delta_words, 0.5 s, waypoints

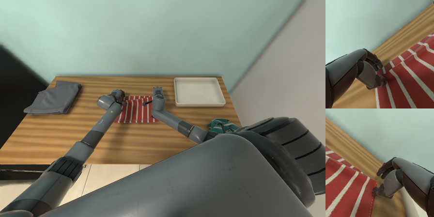R -48 651 520, -2 94 34, -5 -34 94, 39, tips 17 19 123, 26 74 125, 6 75 124, -15 74 121. L -305 656 497, -1 97 25, 3 25 -97, 33, tips 17 -22 123, 26 -71 124, 6 -71 125, -15 -71 121. Base. Head -22 58. Camera 1486, 0 85 53, 100 0 0

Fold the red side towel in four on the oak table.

R right 0 open 1t500500500i500500500m500500500r500500500 L left 1 up 1 away 2 tipaway 0 close 1t500500500i500500500m500500500r500500500 B500500500 E501500
